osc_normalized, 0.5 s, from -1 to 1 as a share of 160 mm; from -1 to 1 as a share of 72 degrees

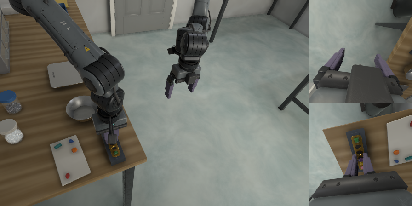R 524 -351 52, 0 0 -100, -1 -100 0, 19. L 460 -56 123, 0 0 -100, 0 -100 0, 94. Camera 889 -433 654, -57 36 -74, 42 90 12

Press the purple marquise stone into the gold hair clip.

[0.003, 0.004, -0.015, 0.003, -0.002, 0.007, 0.75, 0.000, 0.000, 0.000, 0.000, 0.000, 0.000, -1.00]
